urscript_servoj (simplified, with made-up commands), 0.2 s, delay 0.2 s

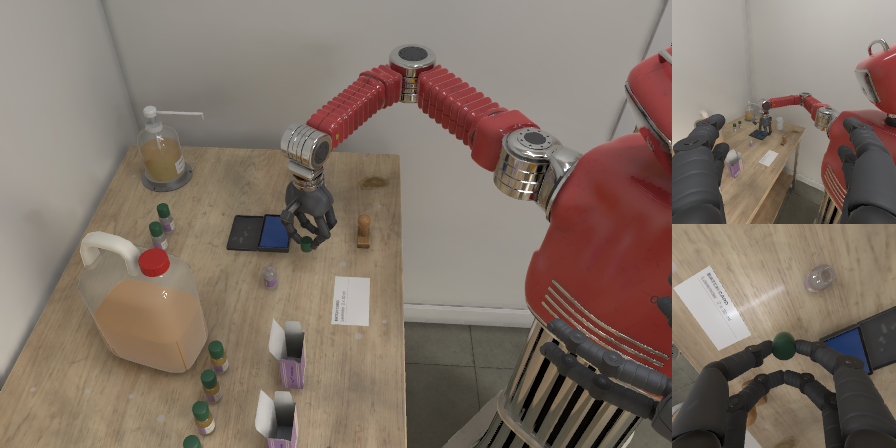R joints 94 107 -92 120 -90 89 -98, 285 -545 93, 0 0 -100, 36 -93 0, 19, tips 19 -17 145, 18 18 146, -18 4 141, -18 -5 141. L joints 65 22 -11 110 -54 82 -107, 363 59 491, -33 -94 -7, -95 33 1, 126, tips 18 74 147, 18 -74 147, -18 -74 147, -18 74 147. Torso joints 448. Camera 806 134 967, -47 -54 -70, -75 66 0
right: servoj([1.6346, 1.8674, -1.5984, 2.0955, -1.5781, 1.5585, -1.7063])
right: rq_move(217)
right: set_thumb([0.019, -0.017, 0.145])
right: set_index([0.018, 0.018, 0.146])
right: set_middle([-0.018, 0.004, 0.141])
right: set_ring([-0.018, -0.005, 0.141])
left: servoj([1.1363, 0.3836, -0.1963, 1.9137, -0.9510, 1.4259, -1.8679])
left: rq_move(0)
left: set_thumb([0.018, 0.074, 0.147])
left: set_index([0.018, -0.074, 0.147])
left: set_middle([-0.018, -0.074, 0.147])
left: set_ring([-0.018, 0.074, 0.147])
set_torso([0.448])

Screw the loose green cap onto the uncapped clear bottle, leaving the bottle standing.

right: servoj([1.6283, 1.8090, -1.5547, 1.9911, -1.5599, 1.5912, -2.0056])
right: rq_move(247)
right: set_thumb([0.018, 0.017, 0.126])
right: set_index([0.018, -0.029, 0.114])
right: set_middle([-0.018, -0.027, 0.118])
right: set_ring([-0.018, 0.027, 0.118])
left: servoj([1.1372, 0.3837, -0.1965, 1.9137, -0.9509, 1.4258, -1.8674])
